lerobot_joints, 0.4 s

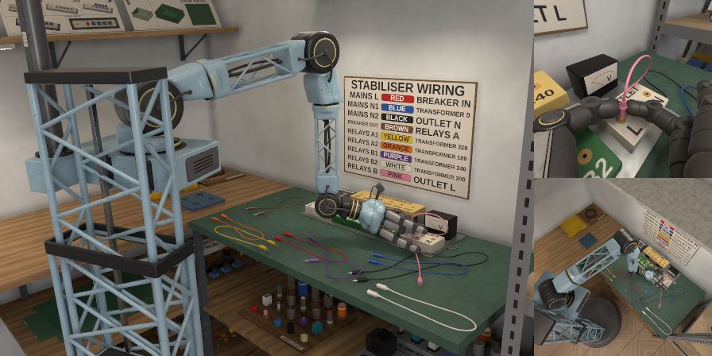R joints 31 75 0 105 40 -74 90, 603 -533 900, 30 -91 -27, -95 -32 0, 5, tips 0 -15 156, 30 108 170, 0 12 159, -30 108 170. Torso joints 706. Camera -857 -792 1505, 85 45 -29, 45 -89 -5
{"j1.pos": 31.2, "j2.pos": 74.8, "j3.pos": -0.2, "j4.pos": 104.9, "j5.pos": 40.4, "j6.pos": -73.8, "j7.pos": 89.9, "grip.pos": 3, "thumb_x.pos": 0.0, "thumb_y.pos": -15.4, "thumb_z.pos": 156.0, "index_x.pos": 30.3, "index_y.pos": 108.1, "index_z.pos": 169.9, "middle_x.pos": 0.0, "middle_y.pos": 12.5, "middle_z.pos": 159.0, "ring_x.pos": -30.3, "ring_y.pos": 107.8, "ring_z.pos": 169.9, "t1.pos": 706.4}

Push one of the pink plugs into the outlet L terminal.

{"j1.pos": 31.2, "j2.pos": 76.0, "j3.pos": -0.1, "j4.pos": 104.1, "j5.pos": 40.3, "j6.pos": -73.9, "j7.pos": 90.1, "grip.pos": 0, "thumb_x.pos": 0.0, "thumb_y.pos": -2.6, "thumb_z.pos": 148.8, "index_x.pos": 30.3, "index_y.pos": 108.0, "index_z.pos": 169.9, "middle_x.pos": 0.0, "middle_y.pos": -10.0, "middle_z.pos": 144.3, "ring_x.pos": -30.3, "ring_y.pos": 99.6, "ring_z.pos": 174.5, "t1.pos": 705.9}
